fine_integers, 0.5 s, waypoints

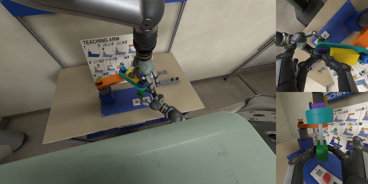R 407 -105 963, 78 63 0, 63 -78 -1, 19, tips 0 -19 144, 23 87 141, 0 18 146, -23 78 145. L 409 -105 1094, 0 0 -100, 77 63 0, 0, tips 0 7 143, 23 -77 146, 0 -4 146, -23 -77 146. Base. Camera 119 -17 1487, 49 -11 -86, -22 -98 0
40714,-10504,96264,-18263,-6341,-18309,1911,0,-1870,14419,2303,8721,14112,0,1811,14632,-2303,7758,14493,40886,-10466,109363,-13423,-28390,-40,0,0,710,14309,2303,-7653,14586,0,-365,14554,-2303,-7670,14579,0,0,0

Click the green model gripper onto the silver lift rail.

40708,-10370,96841,-18261,-6351,-18313,462,0,1079,12851,2303,8747,14096,0,-2589,11832,-2303,7767,14486,40898,-10468,108322,-13434,-28374,-18,0,0,-2024,12587,2303,-7781,14518,0,3735,11254,-2303,-7796,14512,5,-9,10
